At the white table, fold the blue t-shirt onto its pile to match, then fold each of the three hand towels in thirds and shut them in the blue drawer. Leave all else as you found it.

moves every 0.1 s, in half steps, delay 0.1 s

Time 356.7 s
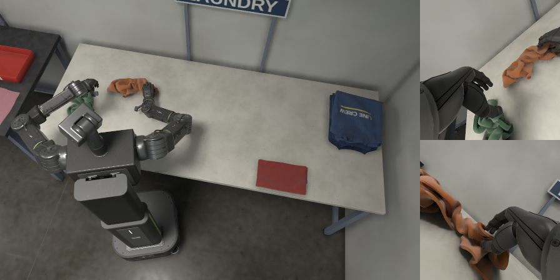C563 R409904544491571570491430570020t513524604i517555605m504556605r489556602l476557592e469857455 L347864512500600509493509401045t512490604i518432605m503431605r489431602l477429592e287832436

Rt503524490i500487496m500493498l500497500
Rt501515494i499491497r500497500l500497500
Rt502517492i499489496m500494498r500497500
R501500496t502519491i499487496m500494498r500497500l501497500
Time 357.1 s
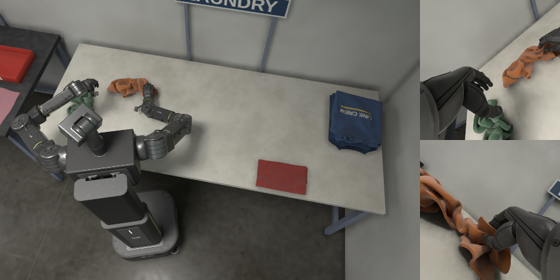C563 R409904544491571570491429570005t514535602i517551604m504552604r489550602l476552592e469857455 L347864512500600509493509401045t512490604i518432605m503431605r489431602l477429592e287832436

Ri500486495m500493498
Rt502519491r500498500l500498500
Rt502520490i500485495m500493498r500498500l500498500
Rm500492497r500498500
R502500497t502521489r500498500l500498500
Rt502522489i498484494m501492497r500498500
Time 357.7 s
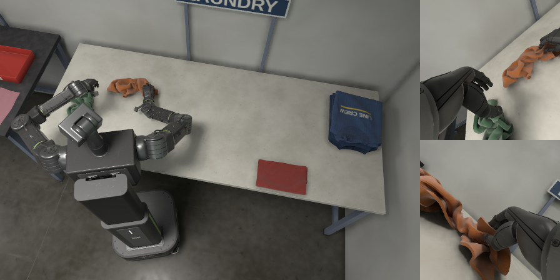C563 R409904543491571570491429570003t514534602i519550605m503550605r489547603l477548592e469857455 L347864512500600509493509401045t512490604i518432605m503431605r489431602l477429592e287832436

hold
R500498497r500498499l500499500
Rt502523489m500492497
Ri498484493l500499500
Rt502523488i498483493m500491496
Rt502524488r500498500l500499500
R500490497e501492506
R501478496e507488508
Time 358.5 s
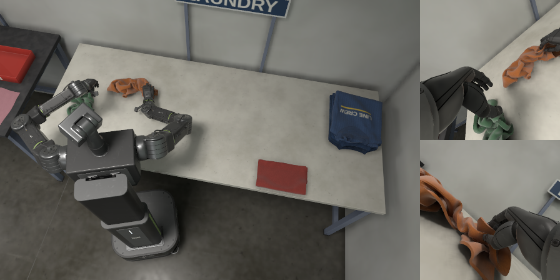C563 R409904543491571570491430570003t514535603i519550606m503550605r489545602l477546592e470857455 L347864512500600509493509401045t512490604i518432605m503431605r489431602l477429592e287832436

R499466494e514484508
R499460494e515484506
R500456493l500499500
R500456493
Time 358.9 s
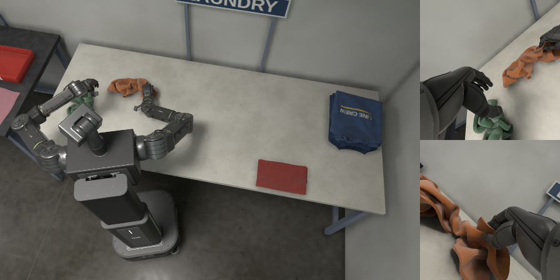C563 R409901543491571570491430570003t515535603i519550606m503550605r489543602l477545592e472855456 L347864512500600509493509401045t512490604i518432605m503431605r489431602l477429592e287832436

R502446487493498500500
R504428475484496498500
R504414465474494495500e549440514
R505406456468494493500e554428515
